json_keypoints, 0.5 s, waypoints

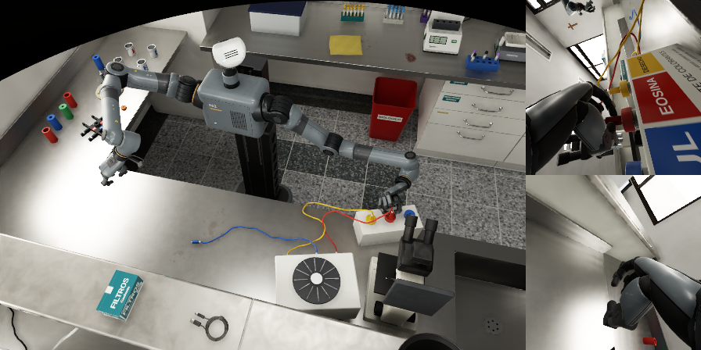R 554 -337 294, -10 -28 -96, 84 -54 7, 15, tips 17 24 108, 26 68 109, 6 44 75, -13 40 67. L 297 763 162, 91 31 -27, -39 87 -31, 1, tips 13 -33 107, 25 -56 109, 6 -45 63, -14 -43 57. Base. Camera 1135 611 1520, -52 -25 -82, -34 94 -7
{"right": {"points": [565.8, -303.7, 408.6, 539.0, -327.3, 292.7, 568.5, -346.2, 295.0], "thumb": [17.2, 24.3, 107.6], "index": [25.9, 68.0, 108.8], "middle": [5.6, 44.0, 74.9], "ring": [-13.1, 40.1, 66.7]}, "left": {"points": [188.0, 725.6, 194.1, 293.1, 772.2, 158.3, 301.3, 754.2, 164.8], "thumb": [12.7, -33.2, 107.1], "index": [24.8, -56.5, 109.3], "middle": [5.6, -44.6, 63.5], "ring": [-13.5, -42.6, 56.6]}, "base": [0.0, 0.0, 0.000]}

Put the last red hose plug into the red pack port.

{"right": {"points": [566.8, -300.5, 409.0, 539.8, -324.4, 293.2, 569.5, -343.4, 295.6], "thumb": [17.1, 24.3, 107.5], "index": [26.2, 67.8, 109.4], "middle": [5.6, 43.9, 74.2], "ring": [-13.5, 40.3, 66.5]}, "left": {"points": [187.7, 726.7, 190.8, 292.7, 772.6, 153.8, 300.5, 755.3, 160.0], "thumb": [14.2, -35.2, 106.1], "index": [24.8, -54.5, 107.8], "middle": [5.6, -44.6, 63.6], "ring": [-13.6, -42.5, 56.7]}}
